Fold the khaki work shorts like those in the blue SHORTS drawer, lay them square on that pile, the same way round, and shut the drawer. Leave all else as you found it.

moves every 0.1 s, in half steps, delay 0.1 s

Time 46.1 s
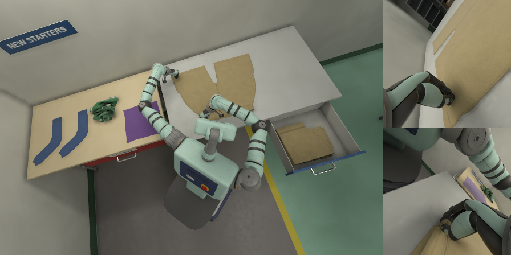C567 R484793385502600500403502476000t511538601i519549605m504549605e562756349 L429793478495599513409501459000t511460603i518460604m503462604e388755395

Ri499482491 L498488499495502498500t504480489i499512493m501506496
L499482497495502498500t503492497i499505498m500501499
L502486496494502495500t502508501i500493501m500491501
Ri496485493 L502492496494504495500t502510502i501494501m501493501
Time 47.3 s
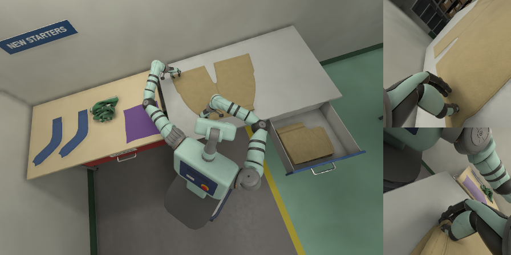C567 R483793385502600501403502477000t511538601i523544604m504549605e562756349 L430791478503600503407504464038t512486605i518435605m503436605e394758400

hold
hold
hold
hold
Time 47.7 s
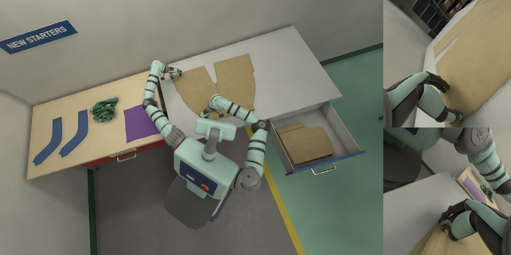C567 R483793385502600501403502477000t511538601i523544604m504550605e562756349 L430791478503600503407504464052t512493605i518428605m503429605e394758400

L501498498
hold
L502498496
L502498496
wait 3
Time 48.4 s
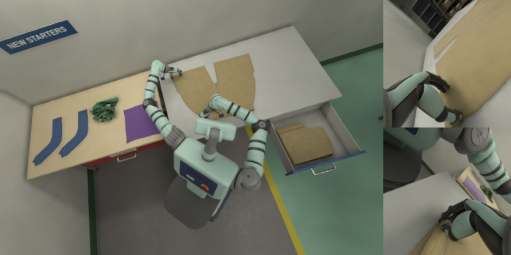C567 R483793385502600501403502477000t511538601i523544604m504550605e562756349 L430791479503600503407504464052t512493605i518428605m503429605e394758400

L502500496
L502504496
L499504497
L499504497
hold
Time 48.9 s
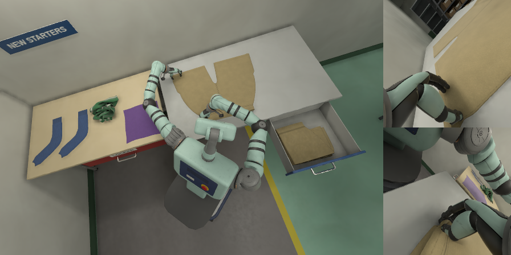C567 R483793385502600501403502477000t511538601i523544604m504550605e562756349 L430792479503600503407504463052t512493605i518428605m503429605e394758400

hold
L501504498
hold
Lt501500500
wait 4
Lt502500500
hold
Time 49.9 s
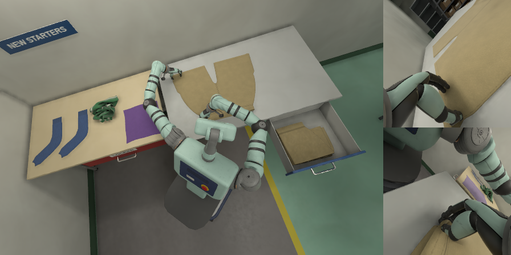C567 R483793385502600501403502477000t511538601i523544604m504549605e562756349 L430793479503600503407503463053t512493604i518428605m503428605e394758400

Lt501498500i500501500
Lt501490500i500506500m500503500
L502502496t501483499i500511500m500506500
Lt501481498i500511499m500507499
Lt502482497i500511498m500508499
L501502498t501490498m500507499
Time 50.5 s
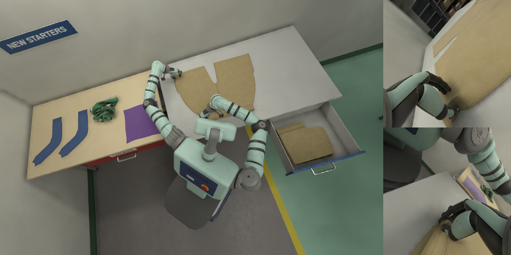C567 R483793385502600501403502477000t511538601i523544604m504549605e562756349 L431793479503600503407504463026t513476603i518439605m503436604e394759400

Lt500498500i500504499m500505500
L499502497t499503502i500501501
Lt499504502
Lt499505502
L499504497t500504501m500502500
Lm500502501
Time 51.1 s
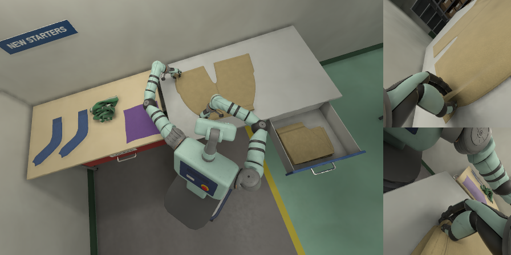C567 R484793385502600501403502477000t511538601i523544604m504550605e562756349 L431793479504600503407504463020t513475603i518442605m503441605e394759400

L501506498t500504501m500501501
Lt500507501i500497500m500498500
Lt500510501i500494500m500495500
Lt500512501i500492500m500493500
L499504497t500512501
Lt500512501i500495500m500496500
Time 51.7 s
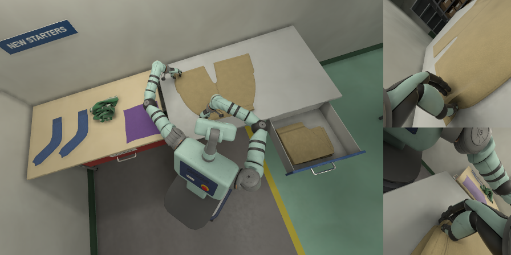C567 R484793385502600501403502477000t511538601i523544604m504550605e562756349 L431793479503600503407504463030t513479603i518437605m503436605e394759400

Lt500512501m500497500
Lt500511501
Lt500502501
Lt501490500i500506500m500503500
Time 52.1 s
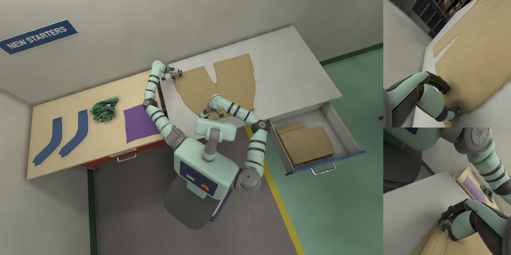C567 R484793385502600501403502477000t511538601i523544604m504550605e562756349 L431793479503600503407504463041t512487604i518433605m503433605e394759400

L501504498t502479496i500513498m500507499
Lt503470491i499519496m501510498
Lt503474491i499516496m500510498
L501502498t501488496i500509498
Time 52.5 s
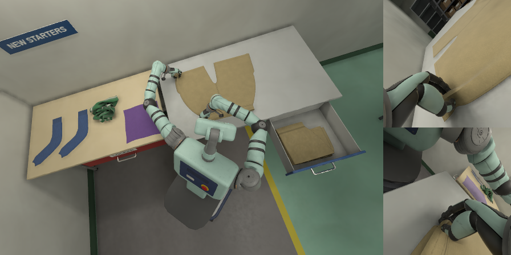C567 R483793385502600501403502476000t511538601i523544604m504550605e562756349 L431793479503600503407504463007t514464599i517447603m504442603e394759400

Lt500499501i500504500m500503500
Lt500503503i500502501m500501501
L502504496t500505503i500500501
Lt500505502
Li500499501m500500501
